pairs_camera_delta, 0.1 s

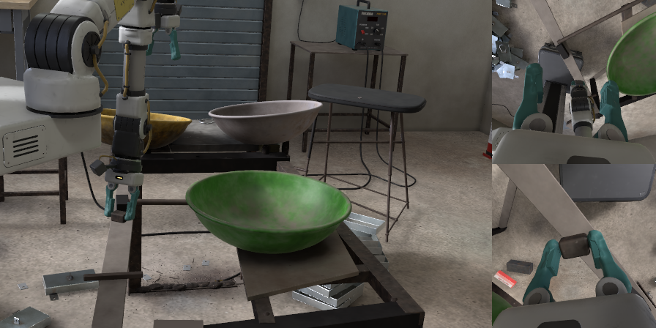R -277 105 1434, -14 99 5, -95 -15 28, 33. L -203 -268 1577, -6 95 31, 84 21 -49, 72. Camera 620, 6 -95 -31

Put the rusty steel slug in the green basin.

R: position x=+26 y=-48 z=-15 rotation rx=-0.3 ry=+0.0 rz=+0.1 grip=-33 | L: position x=+0 y=+0 z=+0 rotation rx=+0.1 ry=+0.0 rz=+0.0
